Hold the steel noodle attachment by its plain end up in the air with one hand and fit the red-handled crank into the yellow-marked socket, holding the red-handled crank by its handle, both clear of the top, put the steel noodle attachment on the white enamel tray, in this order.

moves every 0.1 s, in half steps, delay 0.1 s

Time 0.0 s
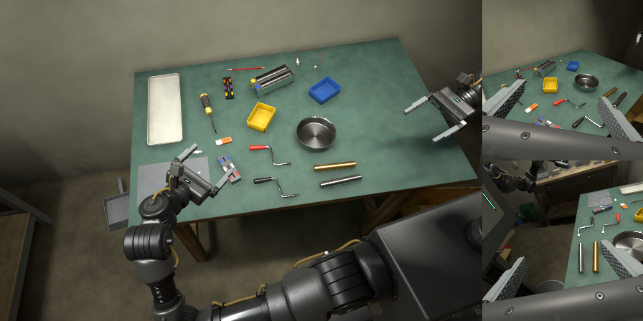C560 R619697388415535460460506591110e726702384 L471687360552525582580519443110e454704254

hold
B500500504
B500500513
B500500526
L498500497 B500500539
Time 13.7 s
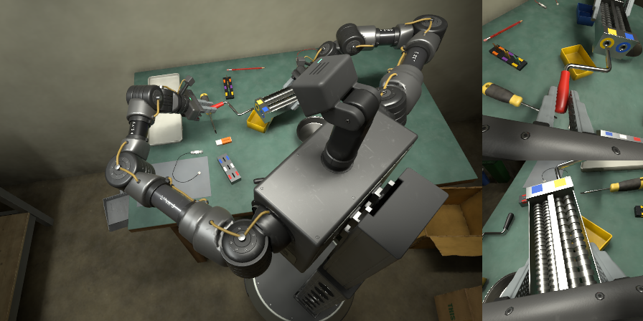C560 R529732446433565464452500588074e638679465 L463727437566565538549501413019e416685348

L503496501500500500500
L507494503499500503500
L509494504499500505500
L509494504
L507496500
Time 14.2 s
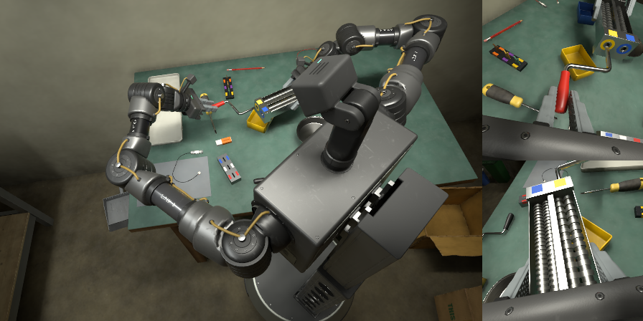C560 R529732446433565464452500588074e638679465 L464726438565567537549501413019e417683350

hold
hold
L499498498
hold
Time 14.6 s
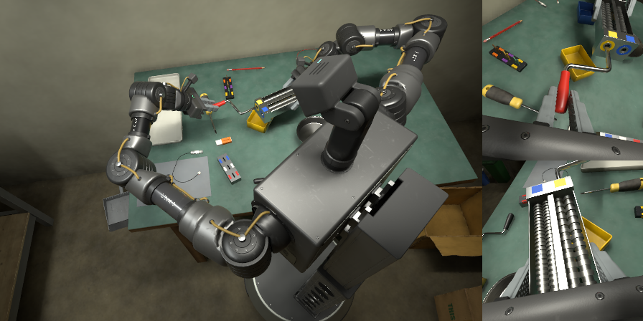C560 R529732446433565464452500588074e638679465 L464726438565567537549501413019e417683350

L502498499500502500500
L503500501
L504500502
L505498501
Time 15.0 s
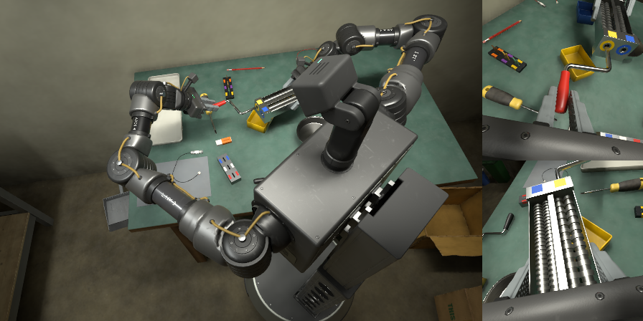C560 R529732446433565464452500588074e638679465 L465726438565567537548501412019e418683351

L505498501
L507498503
L507498503
L508498502
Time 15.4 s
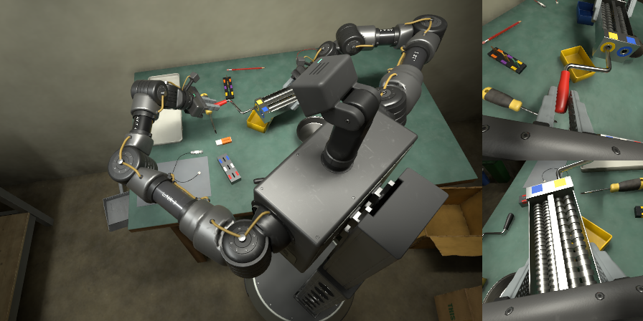C560 R529732446433565464452500588074e638679465 L466726439565567536548501412019e418683352

L508498502
hold
hold
hold
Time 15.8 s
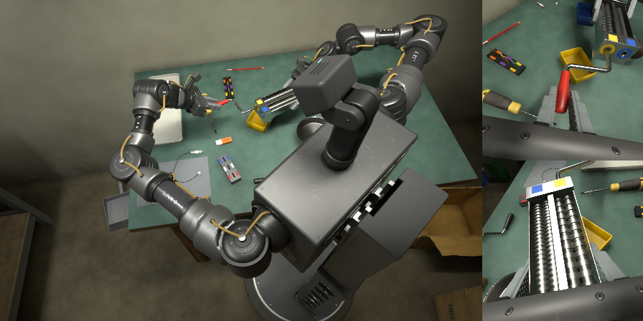C560 R529732446433565464452500588074e638679465 L467726440565567536548501412019e419683352

L502500499
L505500501
L509500504
L510498505
L512498504
L512498504
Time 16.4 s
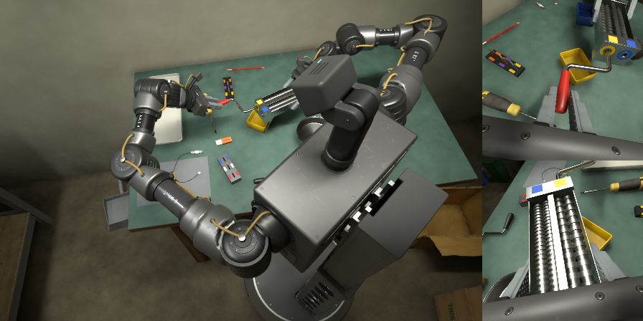C560 R529732446433565464452500588074e638679465 L468726441565567536548501412019e420683353

L512498504
L512498504
L513500506
L515500505
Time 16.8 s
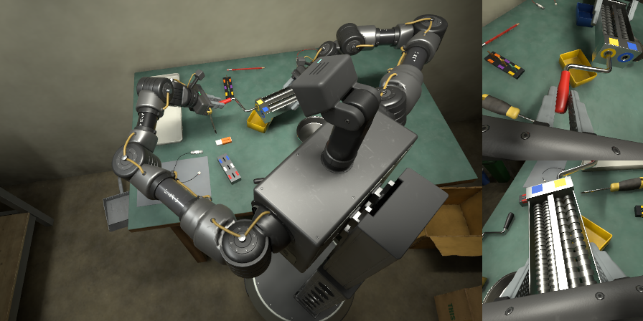C560 R530732446434565463452500588074e638679464 L470726441565567536548501412019e421683354

L512500504
hold
L507498500
hold
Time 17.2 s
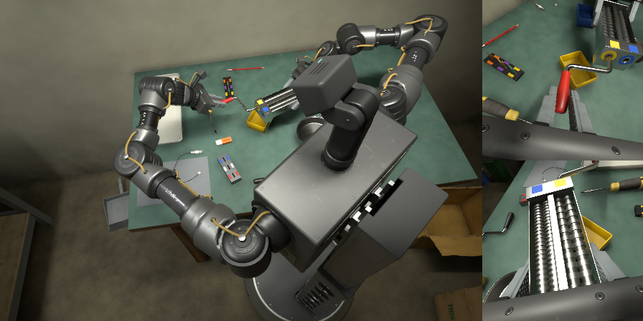C560 R530732446433565463452500588074e638679464 L471726442565567536548502412019e421683355

hold
L502498496
L500500496500500500525
L498500497
L498500497
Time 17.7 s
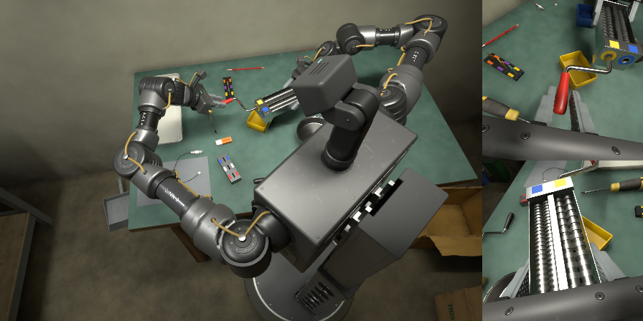C560 R529733446434565464452500588073e638679465 L471726442565567536548502412037e421683355

hold
hold
R502494499499500505500 L497490495
L490480492
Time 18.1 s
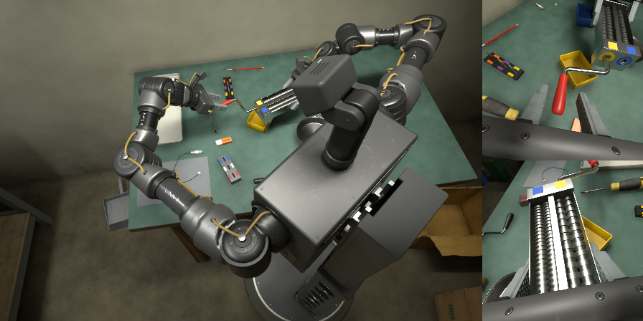C560 R529732446433565464452500588074e638679465 L471726442565567536548501412044e421683355

L481466488
L475454482e488480488
R499494498 L474440476e486472481
L477430470e477456474
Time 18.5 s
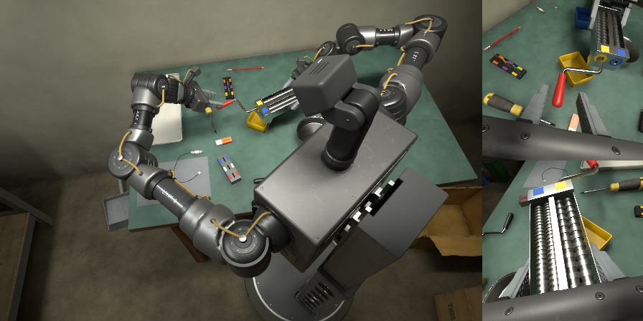C560 R529733446433565464452500588074e638679465 L466717439565567536548501412044e418679352

Re498496501 L483420461e474444465
L489418455e475448463
L494416455e477446462
L496424458e480446463
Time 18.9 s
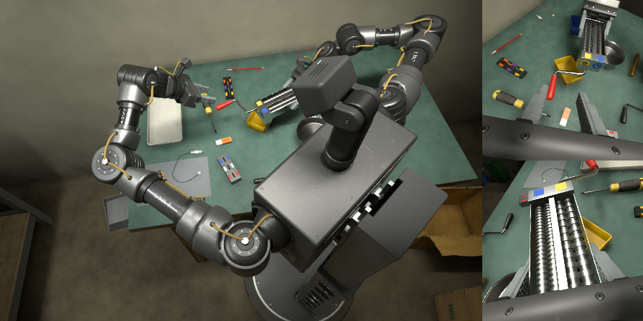C560 R529732446433565464452500588074e638679465 L463701431564567537548502412044e413668345

L496444467
L498462478
L500482488
hold
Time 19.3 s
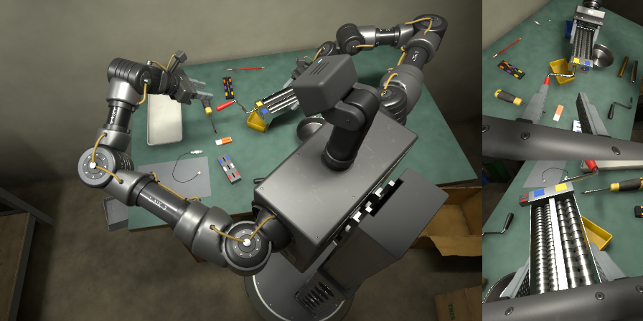C560 R529733446433565464452500588074e638679465 L463692426565567536548502412044e411662340

hold
hold
L501498497
R499492498
hold
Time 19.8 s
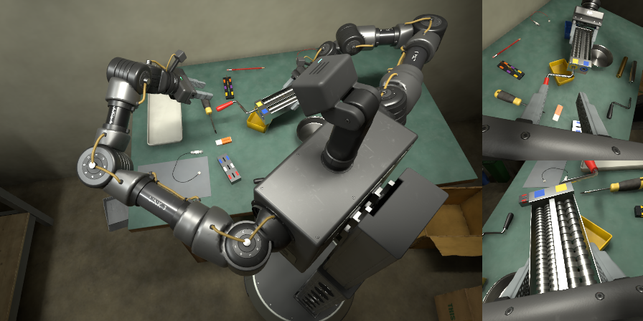C560 R529733446433565464452500588074e638679465 L463692426565567536548501412044e411662340

hold
R501494497
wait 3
B500500495
B500500486
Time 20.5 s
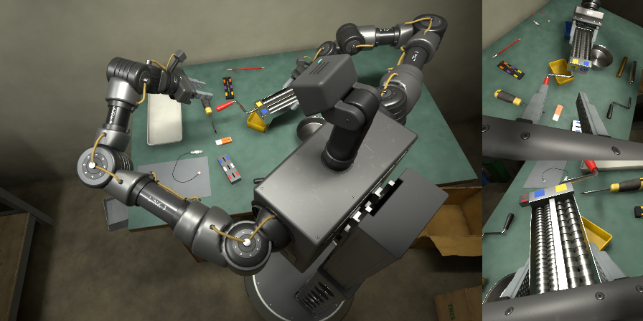C560 R529732446433565464452500588074e638679464 L463692426565567536548501412044e411662341

B500500474
R504494500 B500500464
L505498501 B500500455
R504494500 B500500446
